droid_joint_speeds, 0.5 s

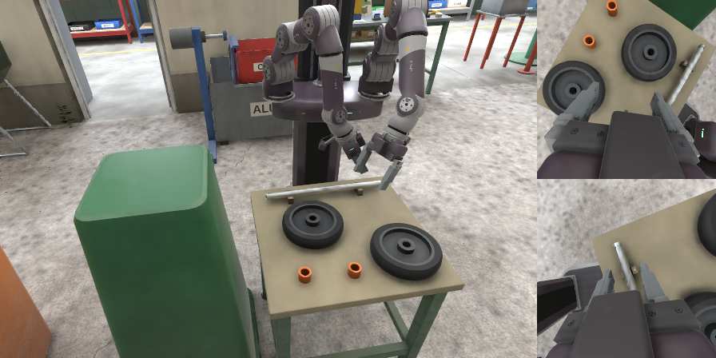R joints -32 35 19 113 -83 -25 28, 347 101 124, 0 50 -87, 100 0 0, 49. L joints -2 40 0 106 -126 -29 76, 523 82 199, 23 -41 -88, -86 -50 0, 94. Torso joints 574. Base. Camera 1318 -180 769, -81 -4 -59, -3 100 -3

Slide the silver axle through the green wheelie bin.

[-0.01, 0.00, 0.00, 0.00, 0.01, 0.00, 0.00, 0.48, 0.00, -0.01, 0.00, 0.01, 0.01, 0.00, -0.01, 0.00, 0.000, 0.067, -0.222, 0.285]
